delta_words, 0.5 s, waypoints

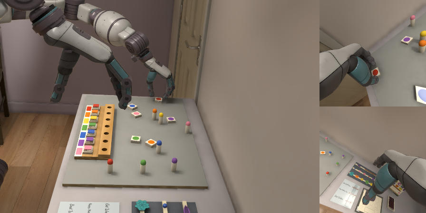R -126 333 704, 0 100 0, 100 0 7, 119, tips 21 -14 152, 30 130 154, 6 130 155. L 50 671 1504, 0 100 0, -100 0 6, 40, tips 21 -28 154, 34 -88 155, 9 -88 155. Base. Camera 722, 3 44 90, 100 -8 0

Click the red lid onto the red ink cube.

R up 1 tipaway 0t500500500 L down 14 tipaway 0 close 1t500500500i500499500 B500500499
